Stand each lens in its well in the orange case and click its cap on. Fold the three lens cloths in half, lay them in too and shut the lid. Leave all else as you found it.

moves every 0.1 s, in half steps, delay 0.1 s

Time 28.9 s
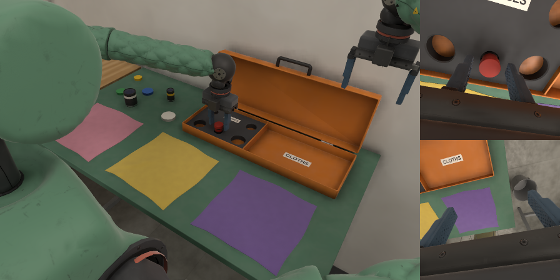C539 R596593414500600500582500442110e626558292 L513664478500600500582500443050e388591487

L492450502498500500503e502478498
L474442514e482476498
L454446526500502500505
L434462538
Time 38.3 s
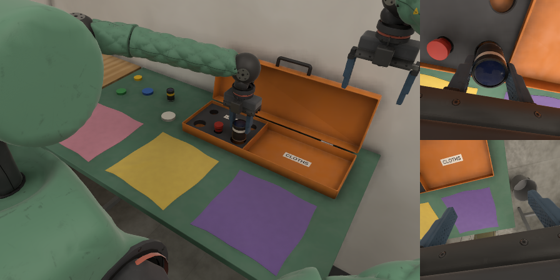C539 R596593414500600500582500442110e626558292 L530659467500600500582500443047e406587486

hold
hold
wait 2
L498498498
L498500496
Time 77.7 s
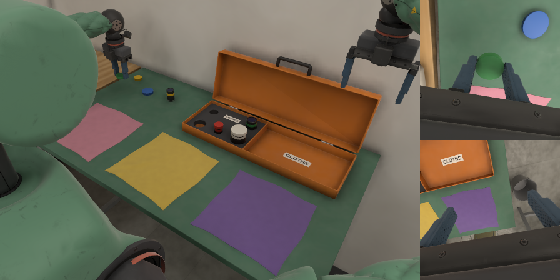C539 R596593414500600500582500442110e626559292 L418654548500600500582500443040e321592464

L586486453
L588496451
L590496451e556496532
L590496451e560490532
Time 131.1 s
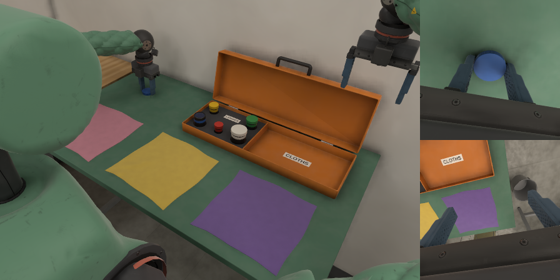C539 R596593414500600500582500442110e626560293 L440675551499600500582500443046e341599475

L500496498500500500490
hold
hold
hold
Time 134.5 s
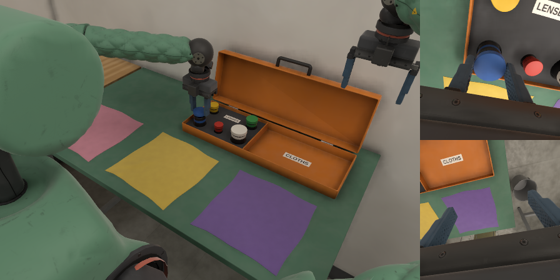C539 R596593414500600500582500442110e626560293 L496658489500600500582500443046e370591484

hold
hold
L498498500
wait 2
L498498498
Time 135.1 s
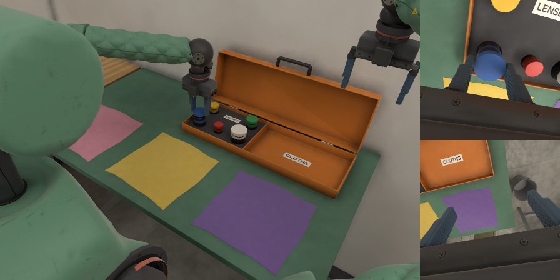C539 R596593414500600500582500442110e626560293 L496658489500600500582500443046e370591484

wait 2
L498498498
L498500500500502502500
L498502500
L498502500
L498502498
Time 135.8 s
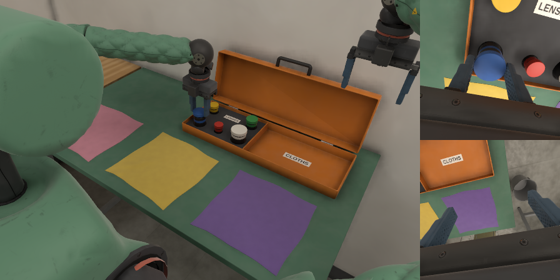C539 R596593414500600500582500442110e626560293 L496658489500600500582500442046e370591484

L498502498e512500502
L498504498
L500504500
L500504498
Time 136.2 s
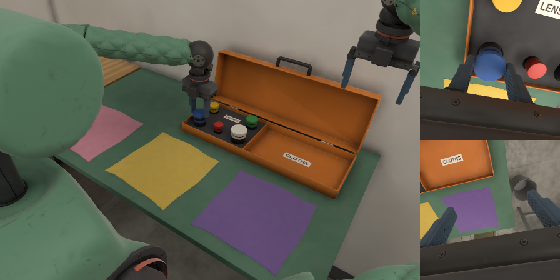C539 R596593414500600500582500442110e625560293 L496660489500600500582500442046e370591484

L498504498
L498504498
L498504500
L498504498
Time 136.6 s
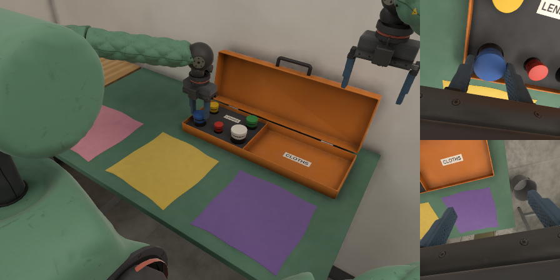C539 R596593414500600500582500442110e625560293 L496661489500600500582500442046e370592484

L498504498
L498508498
L498510498
L498512498
L498514500
L498516500
L498520500
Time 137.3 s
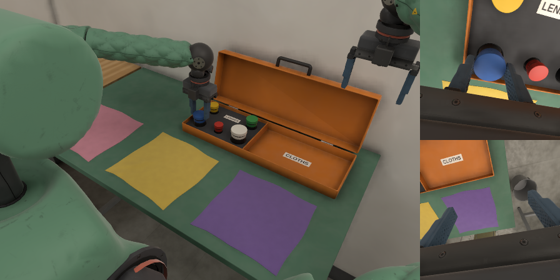C539 R596593414500600500582500442110e626560293 L496661489500600500582500442046e371592484

L498522500
L498522498
L498524498
hold
hold
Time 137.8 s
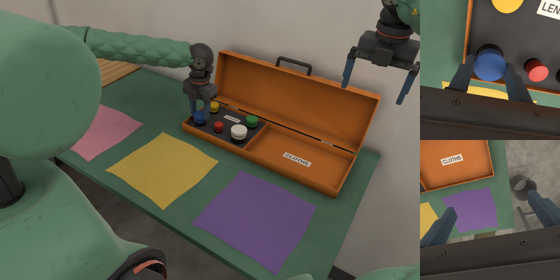C539 R596593414500600500582500442110e626560293 L496662489500600500582500442046e371592484

L496520498
L496514498
L496510498
L498506498
L498502498
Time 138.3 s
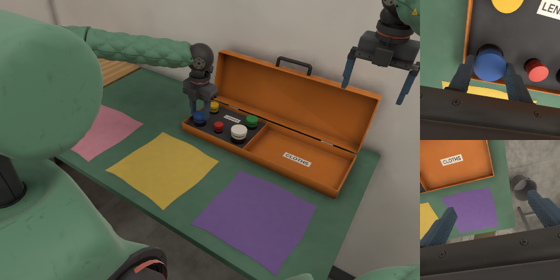C539 R596593414500600500582500442110e626561293 L496661489500600500582500442046e371592484

L498498498
L498492498
L498490498
L498490498
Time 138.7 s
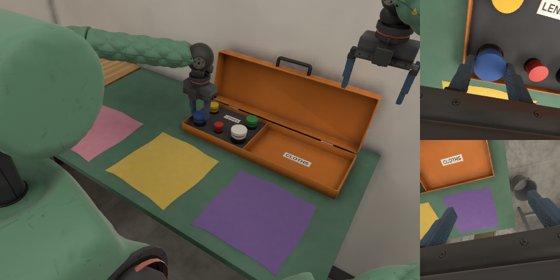C539 R596593414500600500582500442110e625560293 L496661489499600500582500442046e371592484

L498492498
hold
hold
hold
L500500498
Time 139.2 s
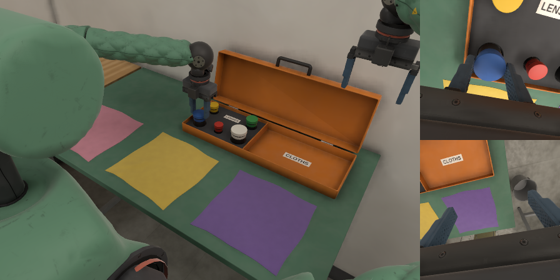C539 R596593414500600500582500442110e625560293 L496660489500600500582500442046e370592484

L498502498502498498500
L498502498
L498500500500500498519
hold
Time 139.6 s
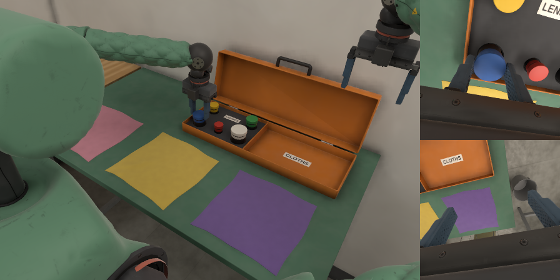C539 R596593414500600500582500442110e625560293 L496661489500600501582500443046e370592484

hold
hold
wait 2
R496500496500502500500 L498490498
R492504492500506500496 L498480498
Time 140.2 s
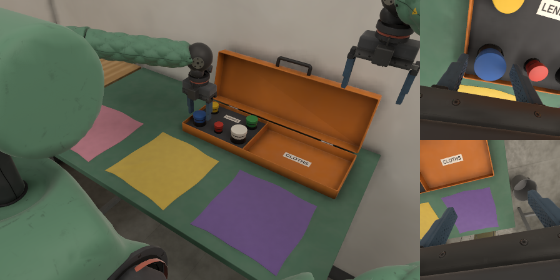C539 R596593414500600500582500442110e625560293 L496661490501600500582499443065e370593484

R488512488500512500500 L500462496500500502497
R484520482500518500496 L502448490500504502500
R478528476500526500500 L506442472500514500500e518476502
R472534472500532500495 L510444454500524500500
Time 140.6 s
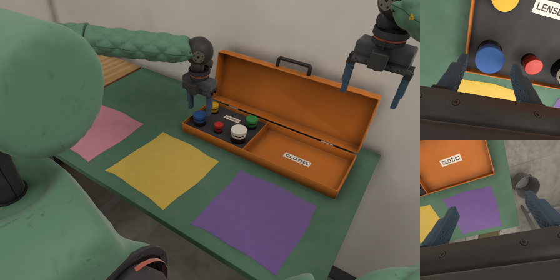C539 R594596412500600500577500436102e626561291 L496655489500600500581500442062e370590484

R468536470500534500500 L512464440500530500500
R470540470500534500495 L512488434500534502497
R470542470500534500500 L514498434500536500500
R468540472500532500496 L514498434500536500500
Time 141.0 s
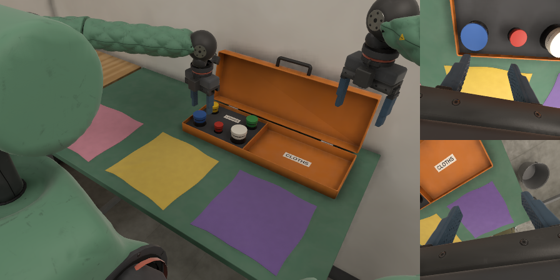C539 R589603406500600500560500420092e627563287 L499648478500600500568501427059e373587484

R468538470500532500500 L514496434500536500500
R470534470500534500495e500510492 L512496434500534500500e534498506
R470538470500534500500e500508492 L512498430500536500500e536498504
R468536472500532500495 L512498432500536500497e538500504
